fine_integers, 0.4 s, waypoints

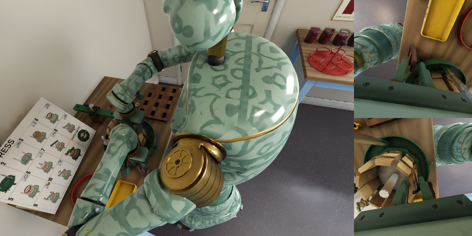R 352 8 975, 0 0 -100, -100 1 0, 30. L 297 133 928, 0 -1 -100, 100 1 0, 30. Base. Camera 25 366 1628, 21 -56 -80, -96 -27 -6
35239,757,97534,22064,-22302,9,3000,29749,13304,92832,22139,22260,-114,2990,0,0,0

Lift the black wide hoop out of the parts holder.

35221,758,96979,22070,-22298,9,0,29746,13287,92255,22163,22217,-112,0,19,-11,0
